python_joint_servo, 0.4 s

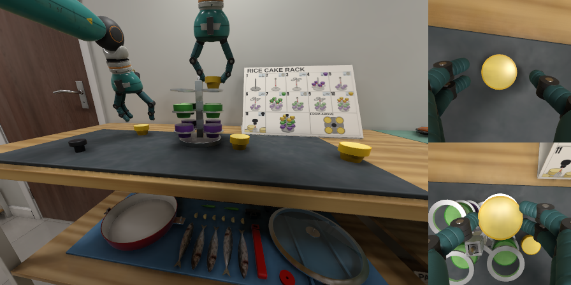R joints 141 37 -109 64 -69 73 -30, 660 -57 202, 35 -6 -94, -17 -99 0, 44, tips 0 -31 145, 12 30 147, -12 30 147. L joints 114 48 -91 54 -82 64 -69, 737 201 78, 36 -6 -93, -18 -98 -1, 69, tips 0 44 146, 12 -42 147, -12 -43 147. Torso joints 417. Camera 194 -10 142, 95 -10 -30, -11 -99 0
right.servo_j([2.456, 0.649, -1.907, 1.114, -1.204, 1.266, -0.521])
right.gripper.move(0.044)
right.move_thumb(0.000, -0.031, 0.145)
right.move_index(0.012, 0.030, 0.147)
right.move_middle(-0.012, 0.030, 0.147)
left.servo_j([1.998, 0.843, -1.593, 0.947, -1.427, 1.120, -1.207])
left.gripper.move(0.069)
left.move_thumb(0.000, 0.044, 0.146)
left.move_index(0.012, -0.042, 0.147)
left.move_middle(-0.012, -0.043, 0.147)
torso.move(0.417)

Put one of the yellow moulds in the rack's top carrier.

right.servo_j([2.444, 0.651, -1.912, 1.133, -1.219, 1.244, -0.506])
right.gripper.move(0.029)
right.move_thumb(0.000, -0.022, 0.143)
right.move_index(0.012, 0.023, 0.145)
right.move_middle(-0.012, 0.024, 0.145)
left.move_index(0.012, -0.043, 0.147)
